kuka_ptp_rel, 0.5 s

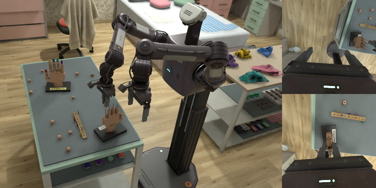R joints 119 12 -119 84 -71 30 -28, 531 -57 1087, 0 0 -100, 13 -99 0, 20. L joints 147 24 -140 81 -84 52 126, 527 246 1266, 0 0 -100, 0 -100 0, 110. Torso joints 799. Base. Camera 1016 954 1978, -47 -66 -59, -85 51 10

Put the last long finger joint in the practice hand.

R: PTP_REL {A1 -5.04, A2 -0.15, A3 -1.28, A4 -0.01, A5 3.34, A6 -4.56, A7 1.15}
R: GRIP(0.0)
L: PTP_REL {A1 -0.03, A2 -0.04, A3 -0.01, A4 -0.05, A5 0.00, A6 0.02, A7 -0.01}
